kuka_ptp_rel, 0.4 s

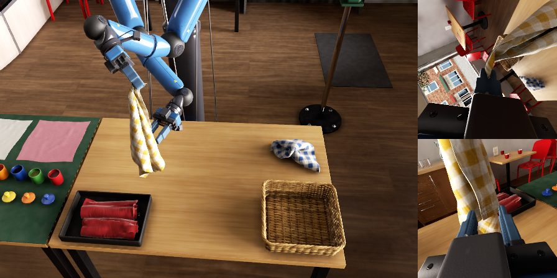R joints -55 16 53 -89 -69 109, 534 67 198, 95 -27 -14, -28 -96 0, 39. L joints -36 33 97 -65 -112 -63, 584 81 483, 46 71 -54, -66 -13 -74, 3. Torso joints 831. Base. Camera 1403 510 1156, -67 -18 -72, -22 97 -3

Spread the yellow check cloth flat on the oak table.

R: PTP_REL {A1 3.18, A2 2.36, A3 -4.56, A4 -2.12, A5 2.95, A6 2.39}
L: PTP_REL {A1 -0.05, A2 -0.05, A3 0.16, A4 -0.07, A5 -0.06, A6 -0.06}
L: GRIP(0.0)
